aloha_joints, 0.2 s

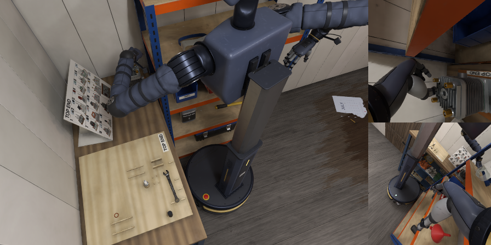R joints 72 143 -118 115 124 -70 -132, 18 -467 242, 0 0 -100, 13 99 0, 96, tips 15 -12 123, 21 106 124, 4 106 125, -13 107 122, -28 104 102. L joints 36 47 -50 96 52 -38 -37, 609 214 213, 51 15 -85, -41 91 -9, 18, tips 15 -24 124, 15 -70 125, 6 -44 74, -10 -40 66, -21 -39 60. Torso joints 933. Base. Camera -420 559 1135, 47 -30 -83, -58 -81 -4
[0.637, 0.827, -0.876, 1.681, 0.914, -0.663, -0.639, 0.19, 0.015, -0.024, 0.124, 0.015, -0.070, 0.125, 0.006, -0.044, 0.074, -0.010, -0.040, 0.066, -0.021, -0.039, 0.060, 1.258, 2.492, -2.059, 2.012, 2.156, -1.215, -2.302, 1.00, 0.015, -0.012, 0.123, 0.021, 0.106, 0.124, 0.004, 0.106, 0.125, -0.013, 0.107, 0.122, -0.028, 0.104, 0.102, 0.933, 0.000, 0.000, 0.000]

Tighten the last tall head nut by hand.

[0.629, 0.820, -0.837, 1.693, 0.908, -0.751, -0.491, 0.19, 0.015, -0.024, 0.124, 0.014, -0.070, 0.125, 0.006, -0.044, 0.073, -0.010, -0.040, 0.066, -0.021, -0.039, 0.060, 1.258, 2.492, -2.059, 2.012, 2.156, -1.215, -2.302, 1.00, 0.015, -0.012, 0.123, 0.021, 0.106, 0.124, 0.004, 0.106, 0.125, -0.013, 0.107, 0.122, -0.028, 0.104, 0.102, 0.933, 0.000, 0.000, 0.000]
